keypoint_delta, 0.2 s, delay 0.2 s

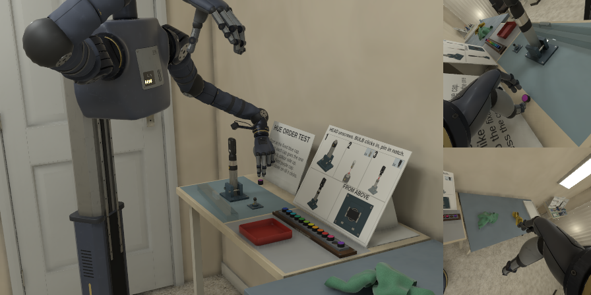R -18 100 1240, 0 100 0, 92 0 -39, 96, tips 15 -12 123, 21 106 124, 4 106 125, -13 107 122, -28 104 102. L 122 654 2110, 0 100 -1, -7 1 100, 32, tips 15 -23 124, 23 -70 125, 7 -70 125, -10 -40 66, -22 -39 60. Base. Camera 705, -1 25 97, 100 4 0

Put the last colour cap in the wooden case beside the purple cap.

R500500499 L499506499501500502501502502t500500500r500500500l500500499 B500500500
